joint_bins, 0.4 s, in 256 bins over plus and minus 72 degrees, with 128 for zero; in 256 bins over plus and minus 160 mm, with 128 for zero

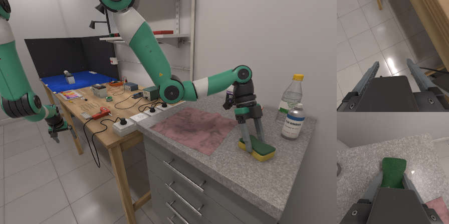R joints 86 19 87 154 95 -118, -73 -615 891, -42 -21 -88, -46 89 1, 53. L joints 26 -13 83 0 -47 0, 237 313 706, 34 17 -92, 44 -90 0, 80. Torso joints 352. Base. Camera -511 -346 1236, 90 5 -43, 4 -100 -4

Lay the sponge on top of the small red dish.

119 134 132 128 136 122 163 128 128 128 128 128 128 255 128 128 128 128
